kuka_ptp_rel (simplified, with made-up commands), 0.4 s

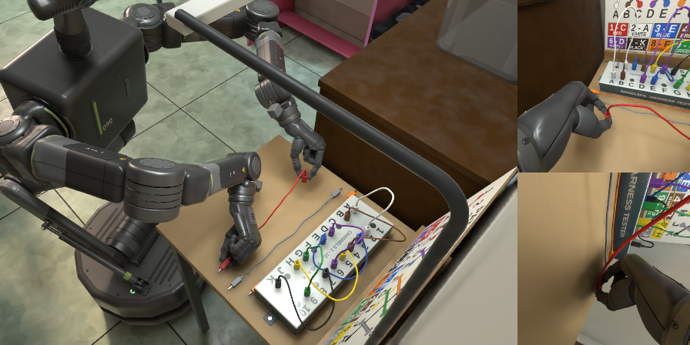R joints 110 4 -128 93 74 -108 86, 476 -172 17, -32 -76 -56, 94 -35 -6, 0, tips 15 36 124, 20 57 126, 7 44 71, -10 40 63, -21 39 57. L joints 88 47 -84 112 45 -58 99, 569 94 76, 11 -51 -85, -98 -22 0, 1, tips 15 -36 124, 16 -58 125, 7 -45 62, -10 -43 56, -22 -42 51. Torso joints 175. Base. Camera 714 -543 900, -24 57 -79, 92 39 0

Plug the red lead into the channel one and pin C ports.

R: PTP_REL {A1 4.34, A2 6.12, A3 6.29, A4 4.90, A5 -0.01, A6 3.14, A7 6.59}
R: SET_thumb({thumb_x 1.6, thumb_y -8.6, thumb_z 3.1})
R: SET_index({index_x -1.8, index_y 6.8, index_z 2.9})
R: SET_middle({middle_x 0.0, middle_y 0.1, middle_z -4.0})
R: SET_ring({ring_x 0.1, ring_y 0.0, ring_z -3.5})
R: SET_little({little_x -0.5, little_y 0.0, little_z -2.5})
L: PTP_REL {A1 1.11, A2 -2.09, A3 0.94, A4 -2.35, A5 0.53, A6 -2.43, A7 1.32}
L: GRIP(0.0)
